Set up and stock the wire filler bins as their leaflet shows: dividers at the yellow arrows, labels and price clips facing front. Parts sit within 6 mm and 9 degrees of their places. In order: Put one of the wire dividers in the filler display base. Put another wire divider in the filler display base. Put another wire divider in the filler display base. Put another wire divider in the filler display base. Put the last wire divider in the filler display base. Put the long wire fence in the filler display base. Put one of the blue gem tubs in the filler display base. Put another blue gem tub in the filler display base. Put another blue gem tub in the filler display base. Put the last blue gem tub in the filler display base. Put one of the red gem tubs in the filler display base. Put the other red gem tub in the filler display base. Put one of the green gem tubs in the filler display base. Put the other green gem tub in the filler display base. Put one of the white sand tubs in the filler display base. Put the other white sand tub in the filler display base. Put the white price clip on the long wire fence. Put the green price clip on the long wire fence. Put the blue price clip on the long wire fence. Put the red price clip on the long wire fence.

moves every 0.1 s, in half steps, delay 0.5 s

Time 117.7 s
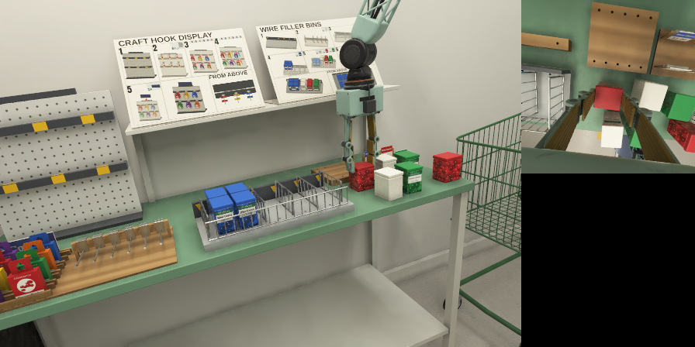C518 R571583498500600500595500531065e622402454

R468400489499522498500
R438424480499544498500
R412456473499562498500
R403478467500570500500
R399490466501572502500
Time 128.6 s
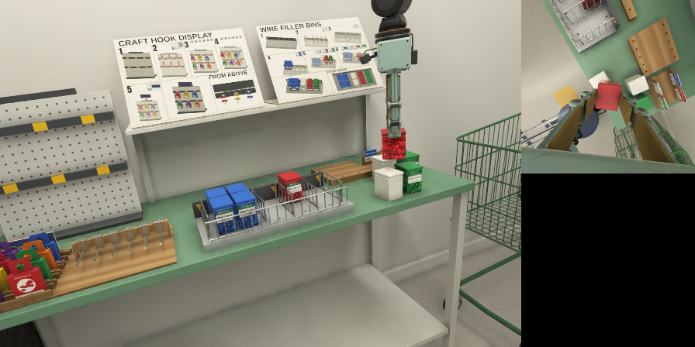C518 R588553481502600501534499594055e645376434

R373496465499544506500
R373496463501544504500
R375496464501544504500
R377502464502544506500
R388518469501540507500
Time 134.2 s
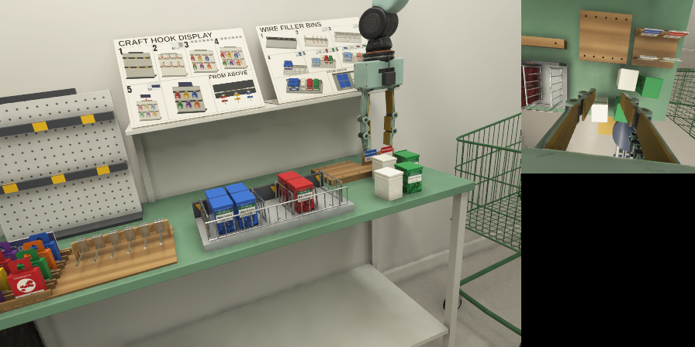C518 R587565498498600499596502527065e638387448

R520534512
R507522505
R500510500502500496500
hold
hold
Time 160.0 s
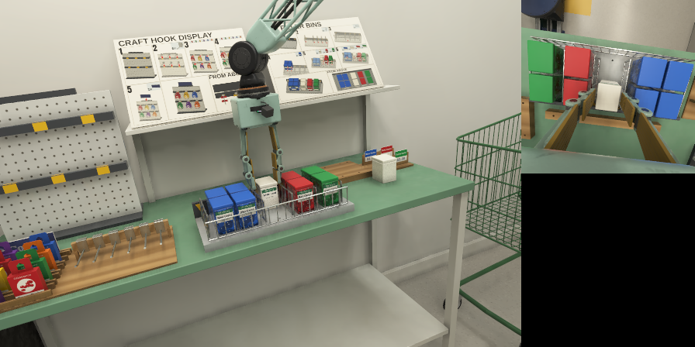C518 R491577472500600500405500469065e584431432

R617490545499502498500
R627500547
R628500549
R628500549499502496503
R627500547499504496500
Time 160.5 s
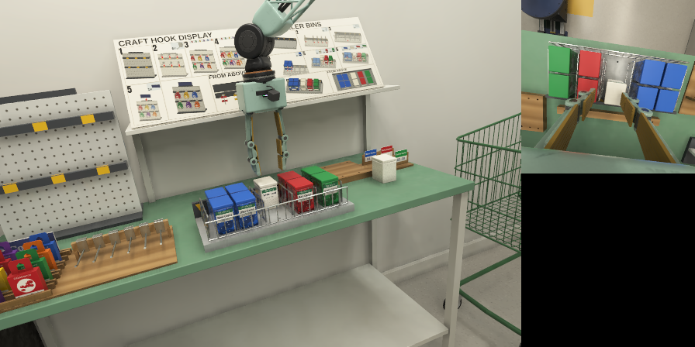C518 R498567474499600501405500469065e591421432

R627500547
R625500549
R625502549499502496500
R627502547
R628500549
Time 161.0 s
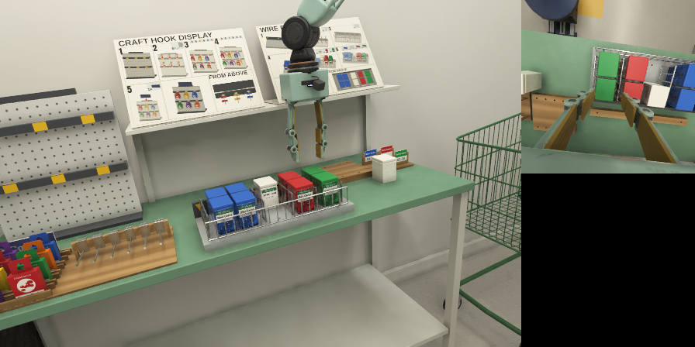C518 R530566486498600500405498470068e609405440

R625500549501502494500
R623502548
R613506543
R585520533500502497500
R550532521
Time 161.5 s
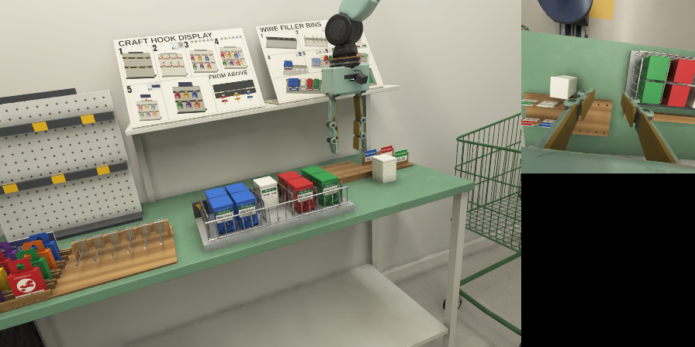C518 R563566498498600500404498472068e626394448

R522534508
R505522503
R500510500502500496500
hold
hold
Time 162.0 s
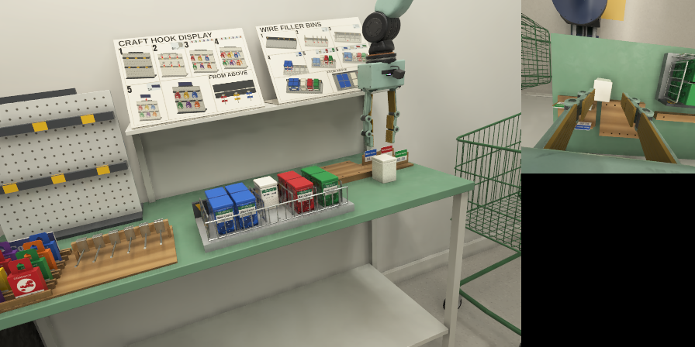C518 R592567509498600500404498473068e642389456

hold
hold
R498516501
R498530501500502500500
R498542501
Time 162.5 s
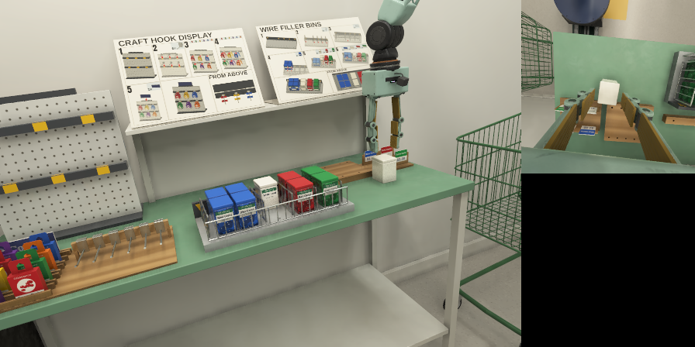C518 R595573510500600500404500473068e641392459

R500538500
R500530500
R498520501
R500508500
hold
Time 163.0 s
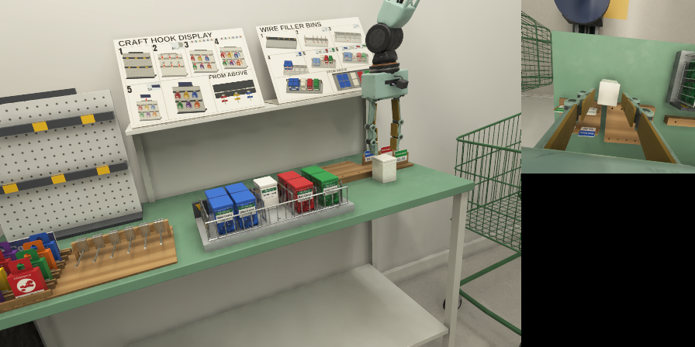C518 R595576511500600500404500474068e639394460

hold
R500500500500500500474
hold
hold
hold
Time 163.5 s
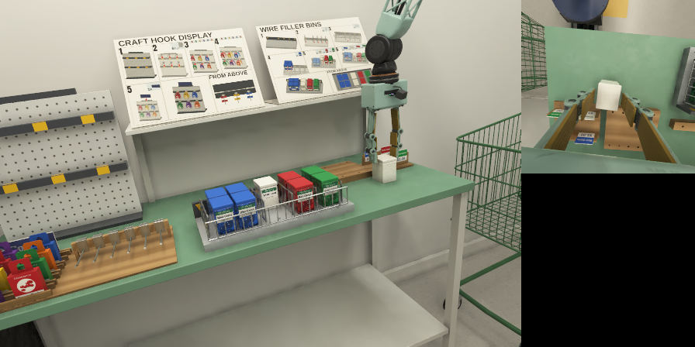C518 R594582511500600500403500474068e636398464

hold
hold
R499488498
R499474498
R500458500
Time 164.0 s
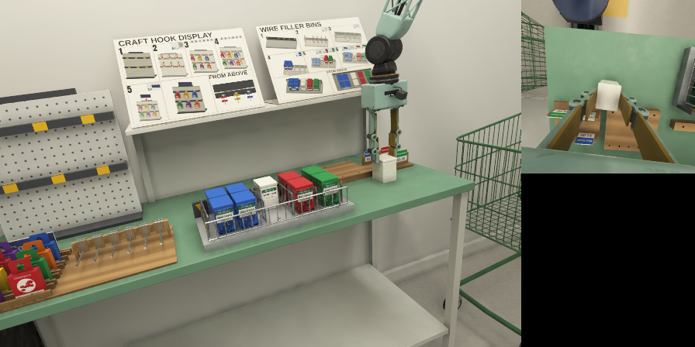C518 R595583511500600500403500474055e636398464

R501442502
R500416500
R497394500500502500500
R485386491500514500500
R468398482499528498500
R447436468499548498500
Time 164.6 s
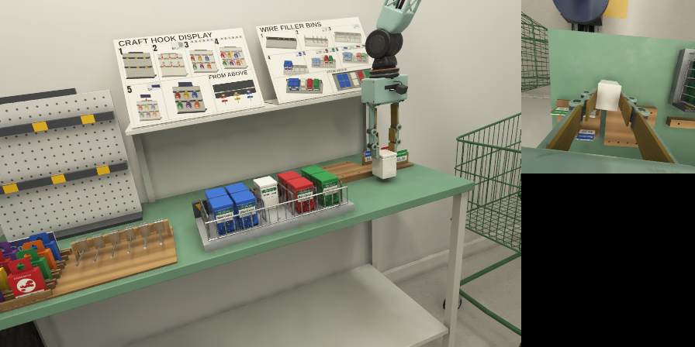C518 R594577511500600500403500474055e638395461

R428472460499562498500
R420498454500570500500
R420500454500570500500
R423498454500570503500
R420498454500570503500
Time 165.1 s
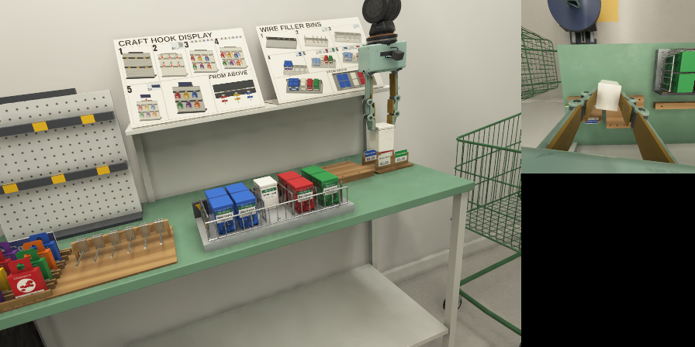C518 R590552508500600500401500488055e646383450

R420498451500572503500
R419498452500572503500
R420498454500572503500
R420498454500572503500
R420500454500572503500
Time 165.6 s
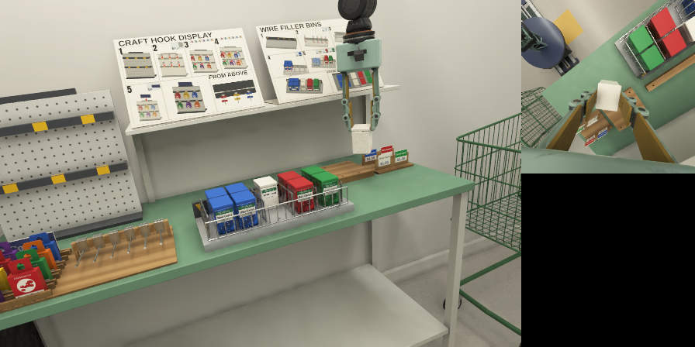C518 R570550496501600500413501549055e636384442

R419498452500572503500
R419496452501572504500
R420498454501572504500
R421500452500572503500
R419498452500572503500
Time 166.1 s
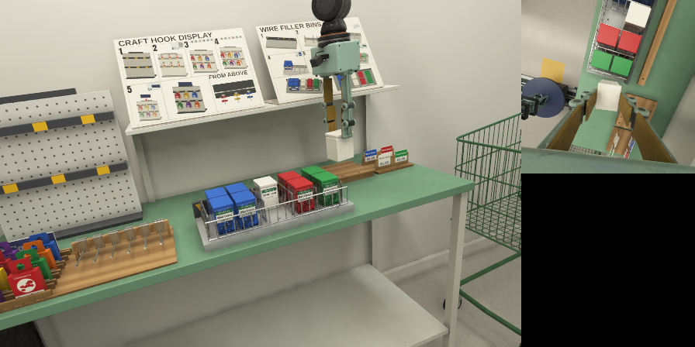C518 R549550484502600500461500592055e625389436

R420498454500572503500
R420498454500572503500
R420498454500572503500
R419500452501572504500
R420504454501572504500
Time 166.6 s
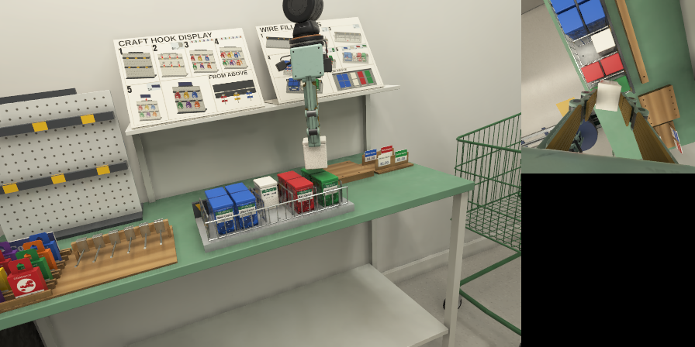C518 R529550472501600500526499597055e613395429

R426512454501568504500
R443546466500550503500
R467582480500530503500
R487590493498514504500
R499570498
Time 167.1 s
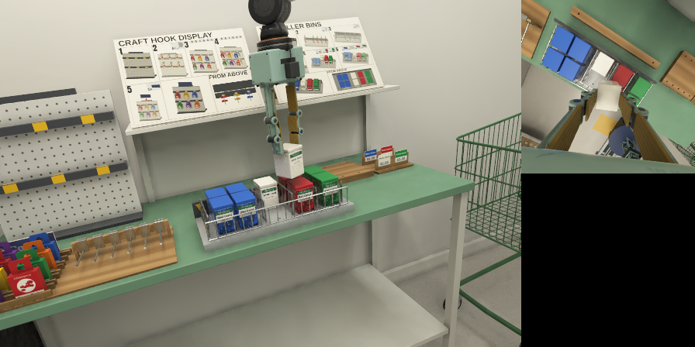C518 R508550460502600500580498561055e601404423

R503540500
R503522500
R503508500
hold
hold
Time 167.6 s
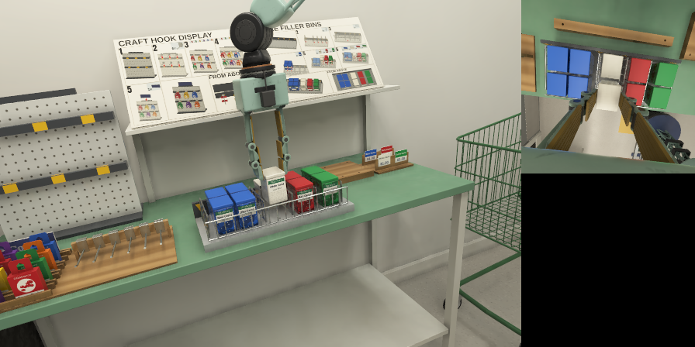C518 R497566454501600500595499531055e590416420

hold
R498508501
R498520501
R498528501
R500524503
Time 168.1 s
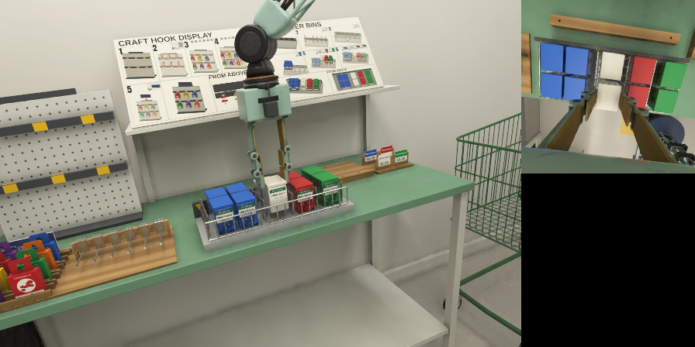C518 R497571454500600500595500531055e588418421

R500514503
R500508500
R500504500
R500500500
hold
hold
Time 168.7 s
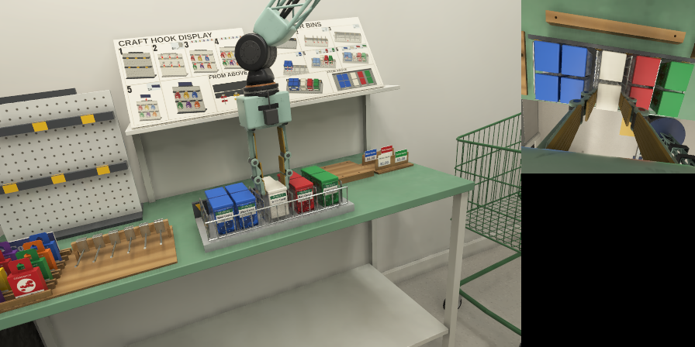C518 R497576454500600500595500531055e586421422

R500502500500500500510
hold
hold
hold
hold
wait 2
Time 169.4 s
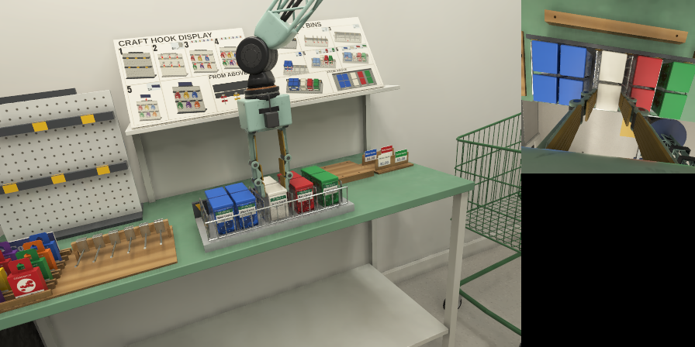C518 R497577454500600500595500531055e586422422

hold
R500486500
R502472499
R502458499
R507458505500500500497
R532462521499498506500
R564470542499498511500
R593482559498498517500
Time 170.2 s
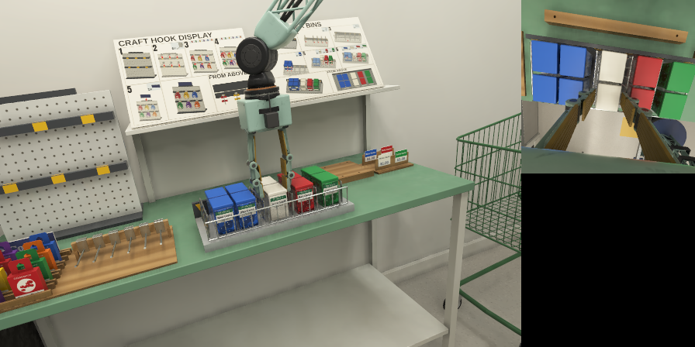C518 R497577454500600500595500531065e586422422

R607498568499500518500
R616508572501502517500
R617506573504504515500
R614506573507504512500
R614508570512504511500
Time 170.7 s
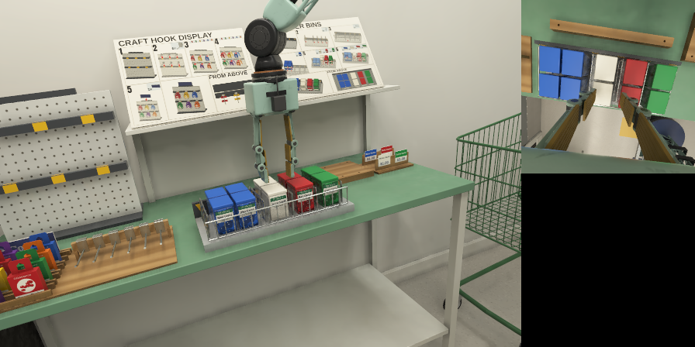C518 R503567458496600500595504532062e594411423

R614508570515504509500
R614508570516506508500
R603508566518506504500
R594510558520504502500
R576508547516504500500
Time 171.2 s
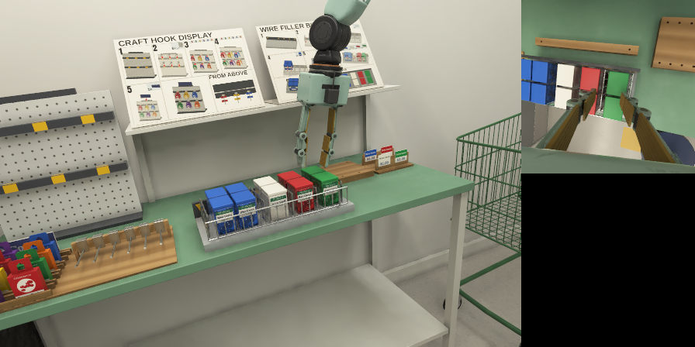C518 R532568476479598503593519531062e616396435

R564510539513502500500
R561512536512502498500
R564516536514502499500
R579514545516504498500
R592516555520504497500
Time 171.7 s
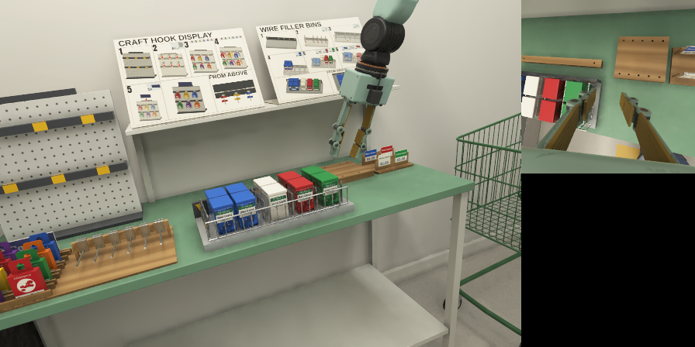C518 R560569494471594518593523531062e631388442

R604512563525504493500
R612514570530506489500
R613516571530506484500
R602524570531506481500
R566536555522504485500
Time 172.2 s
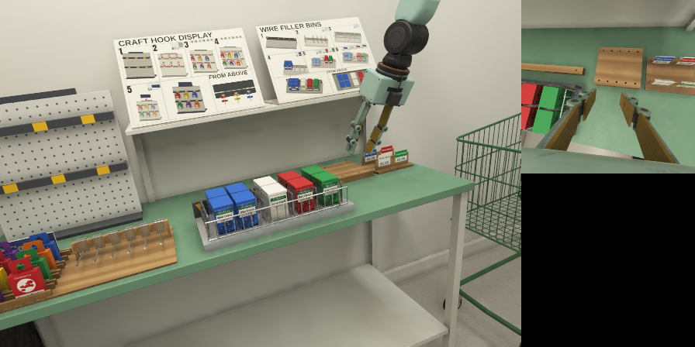C518 R575571504471591529593519531062e636386446

R531546539514504492500
R506538523
R496524511
R497510502
hold
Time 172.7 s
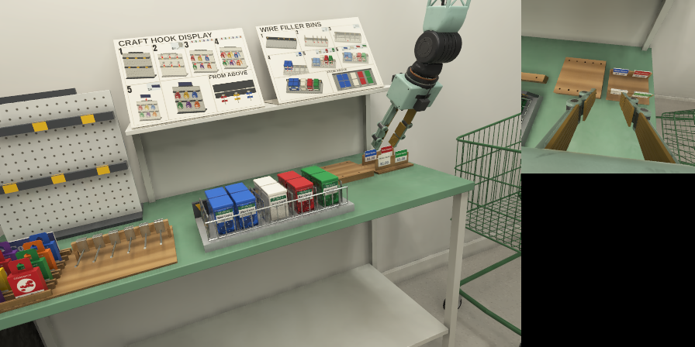C518 R602574521478584549595505532062e641389456

hold
hold
R497512502
R495522507
R495530507
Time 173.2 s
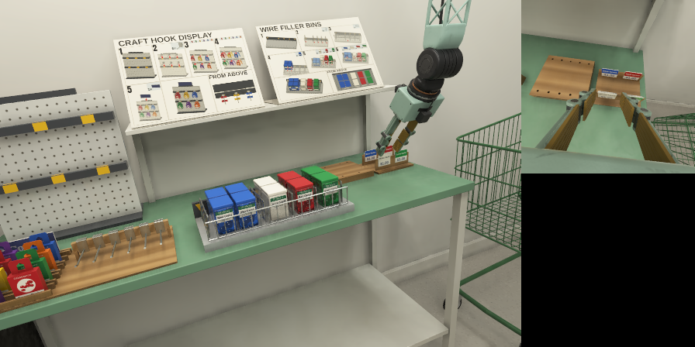C518 R606581526482582554595501531062e637397462

R497528505
R498522504
R500514503
hold
hold
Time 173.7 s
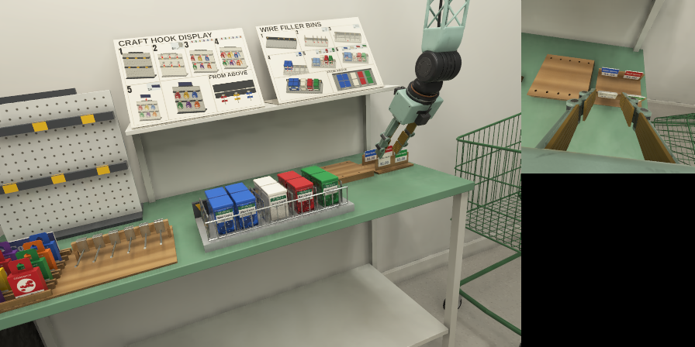C518 R605584527482582555595500531062e635399464

hold
R500500500500500500482
hold
hold
hold
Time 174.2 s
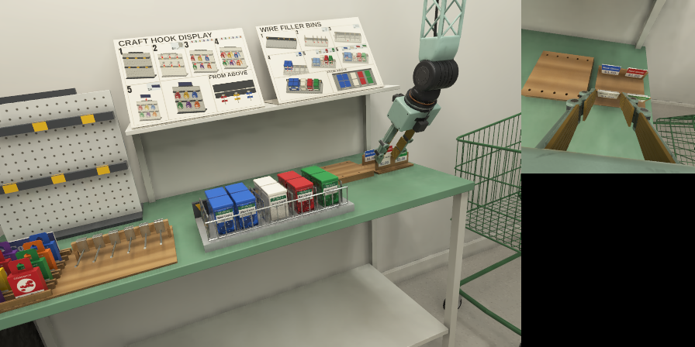C518 R605589528482582555595500531062e633403467

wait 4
R500488500
R500474500
R500464497
R499460496
R498440491
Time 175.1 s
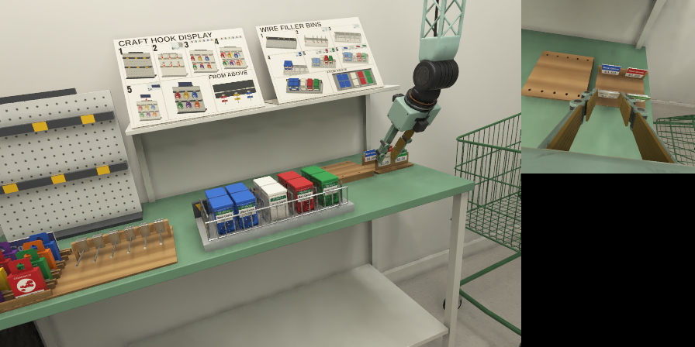C518 R605589528482582555595500531053e633403467

R492422483
R463426466
R425448450
R398472438
R391482433
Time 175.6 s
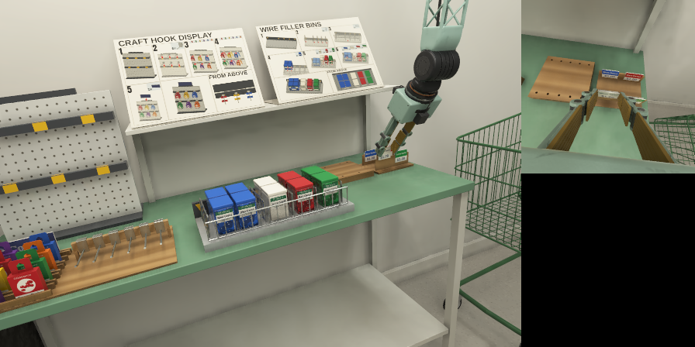C518 R605581527482582555595500531053e636397463

R390486432
R390486432
R393486432
R394488431
R396490427
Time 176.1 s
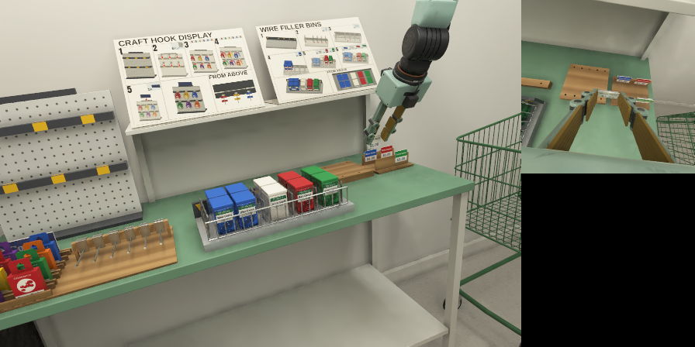C518 R589567516483582555595499530053e636386446

R398492423
R404494418
R408494412
R411496410
R413498406
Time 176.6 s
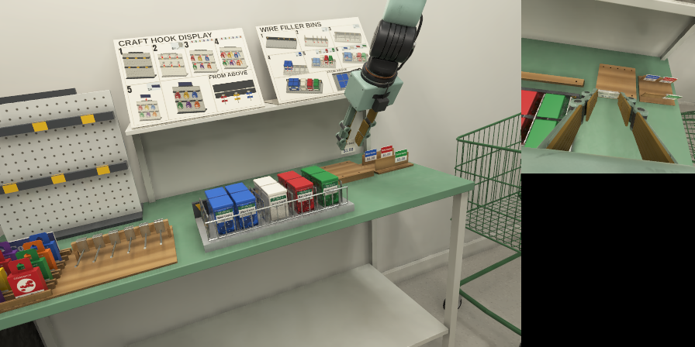C518 R561563498484582555595499530053e622388428

R416500403
R417502402
R420500403498498501500
R420502403
R420502403
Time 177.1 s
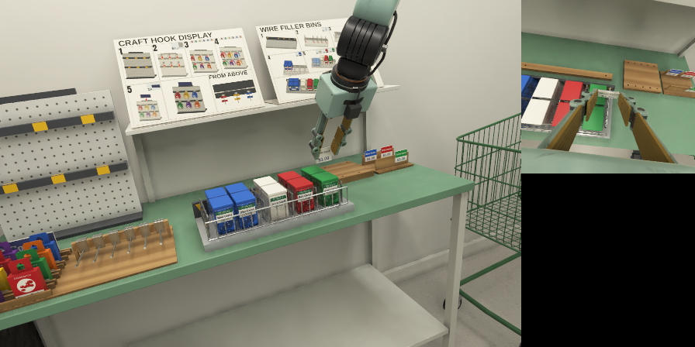C518 R537562476483582555595499530053e610391412

R421506407
R432530427
R449556451
R468566479500496503500
R488554497
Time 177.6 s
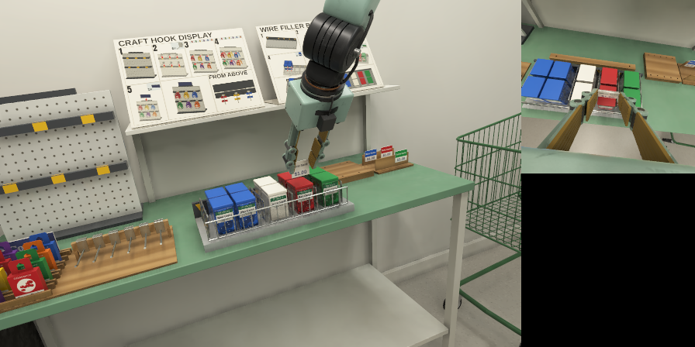C518 R516562450484582555595499530053e600397395

R500536503
R502524503
hold
R501502502
hold
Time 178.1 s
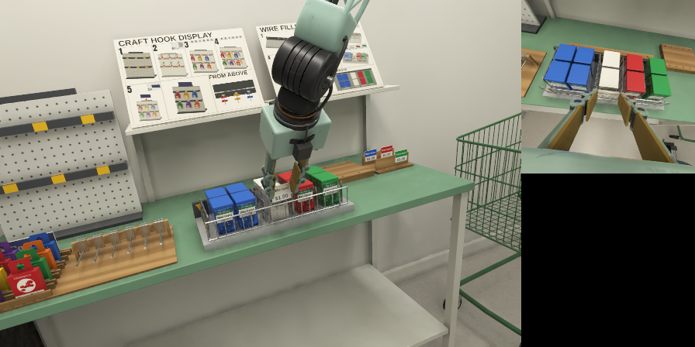C518 R503573436484582555595498530053e588409385

hold
R496500508
R496502514
R496508514
R497514510
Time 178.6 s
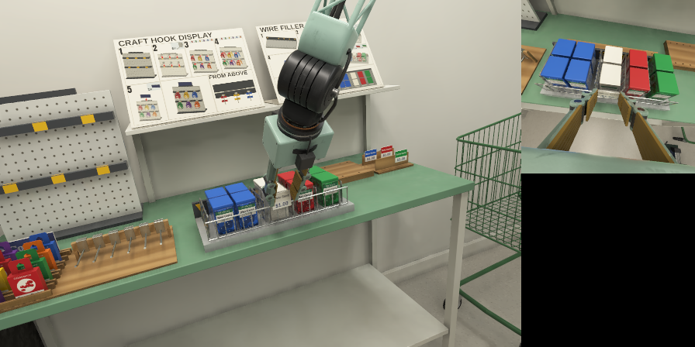C518 R503577436482582555595500531053e586411385

R498516504
R500518500
R502518496
R503516495
hold
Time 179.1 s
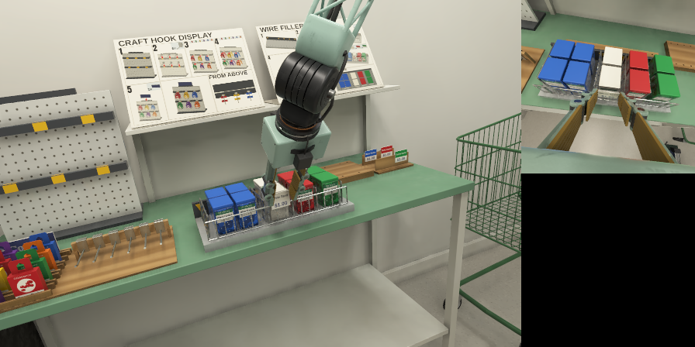C518 R502578439483582554595500531053e585412387

hold
R500500500
hold
R500500500500500500510
hold
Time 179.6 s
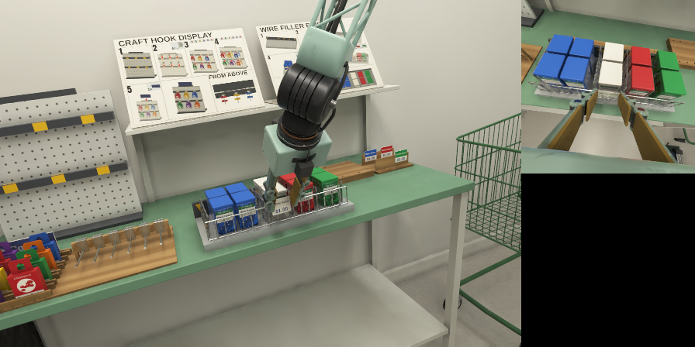C518 R502582438482582555595500531053e583415387

hold
hold
hold
hold
R500484497
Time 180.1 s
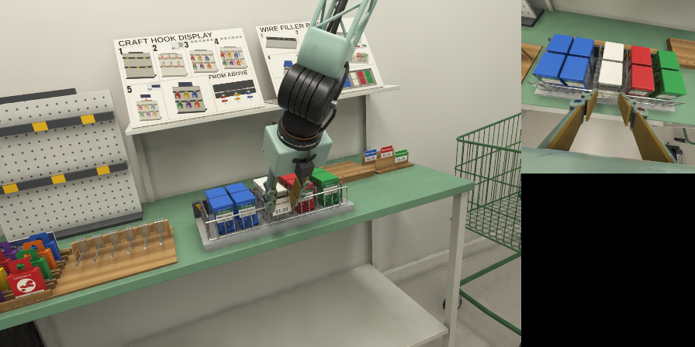C518 R502582438482582555595500531054e583415387

R502470493
R503462490
R502466493
R501452494
R509436498
R531434516
R559448540
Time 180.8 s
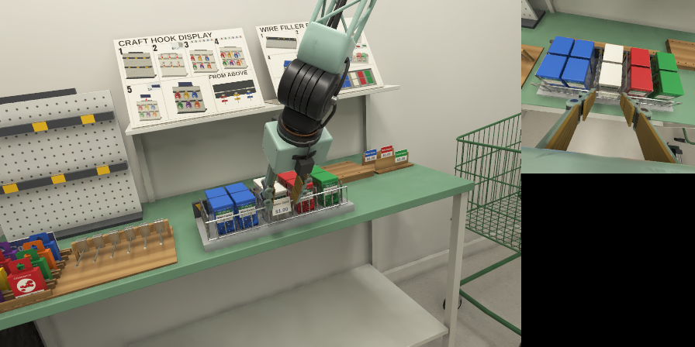C518 R503579438482582555595500531063e585413386

R583476562
R596498572
R601512579
R602510577
R602510577
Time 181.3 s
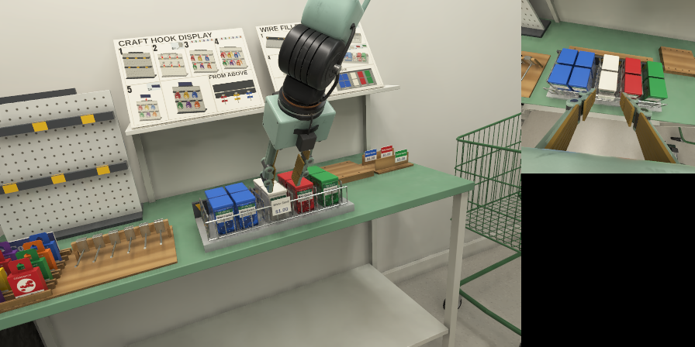C518 R505566437482582555595500532063e593403386

R601510579
R603512579
R603512579
R601510579
R601510579
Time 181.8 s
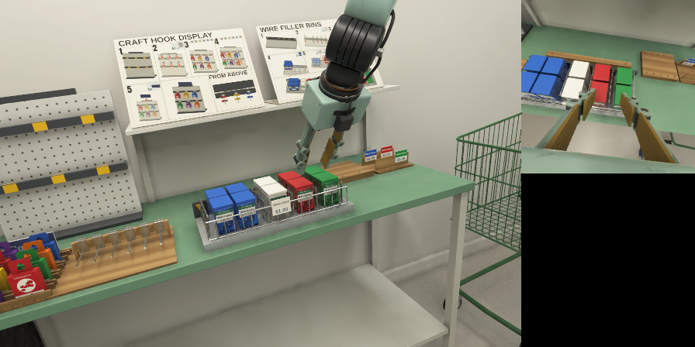C518 R529564455481582554595501532063e604393398

R603510579
R603512579
R602512577502504499500
R601512579
R601510579
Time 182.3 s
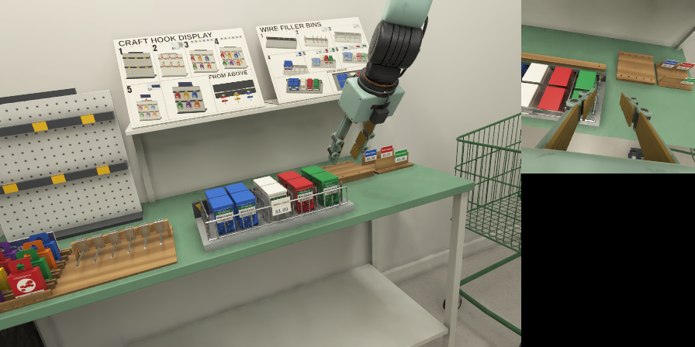C518 R558567477481582554595501532063e616388417

R602510580
R602510577
R602510577
R602510577
R601512579
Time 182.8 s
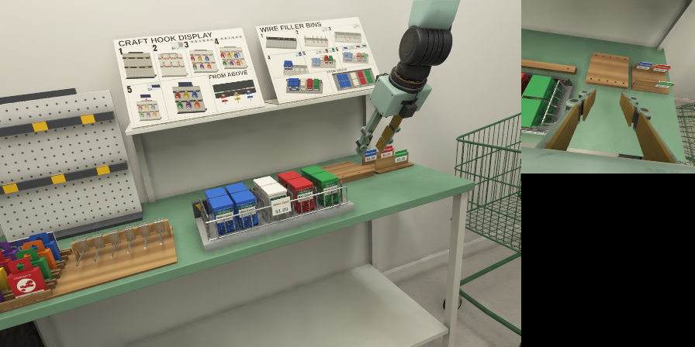C518 R581569496481582554595501532063e625387432

R592518575
R579526567
R549536553
R521540537
R502532519
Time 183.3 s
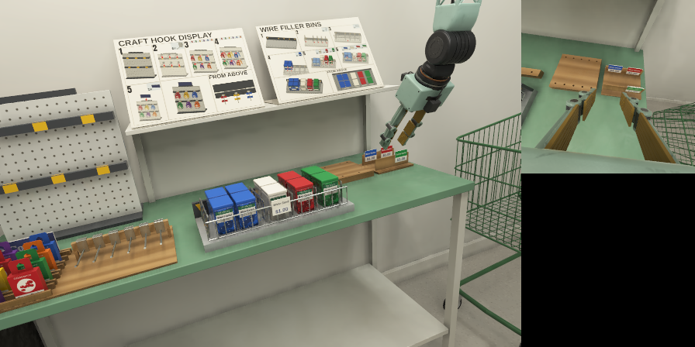C518 R608572516481582554595501531063e641387452

R496518508
hold
R497504500
hold
R500500500
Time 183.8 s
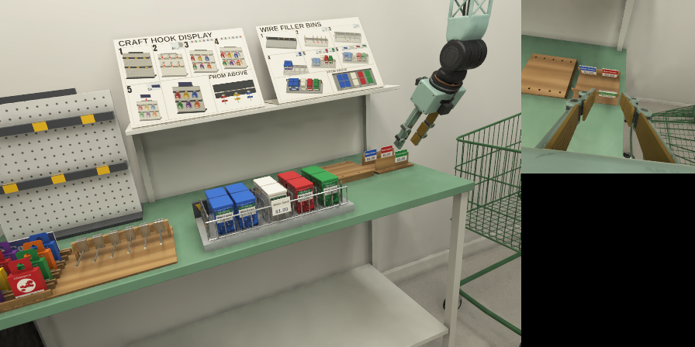C518 R624579531481582554595501531063e651393469

hold
hold
R497512505
R493522508
R495530509
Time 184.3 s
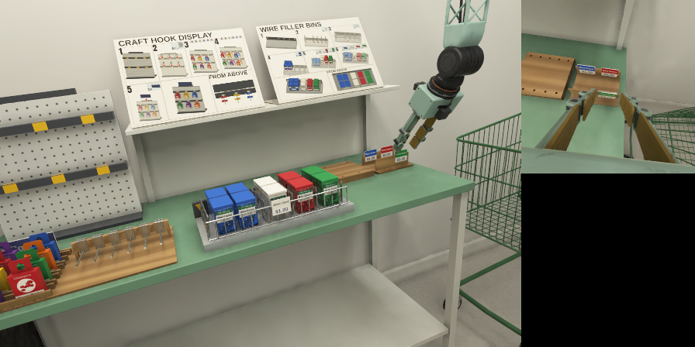C518 R624582532482582555595500531063e649396471

R497526505
R498522504
R497514502
hold
R500502500
